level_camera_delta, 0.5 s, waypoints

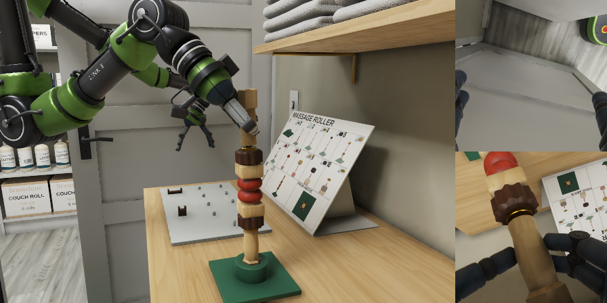R 45 87 564, 61 71 34, -23 -25 94, 21, tips 0 -20 128, 12 19 130, -12 18 130. L -137 271 1325, 0 100 0, -89 0 -46, 126, tips 0 75 145, 12 -74 147, -12 -74 147. Base. Camera 378, 0 22 98, 100 1 0

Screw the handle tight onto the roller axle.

R501499493499606499486t500505498i500494498m500496498 L501500500 B500500500
